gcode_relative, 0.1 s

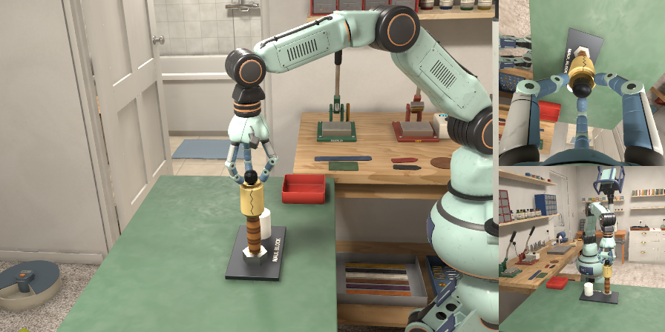R 468 354 241, 0 -1 -100, 100 -3 0, 44, tips 0 -30 147, 26 15 147, -26 15 146. Base. Camera 51 1406 765, 34 -85 -41, -94 -35 -5

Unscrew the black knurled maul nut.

G91 G1 X0.0 Y0.0 Z0.0 A0.1 B-0.3 C-11.6 S44.7
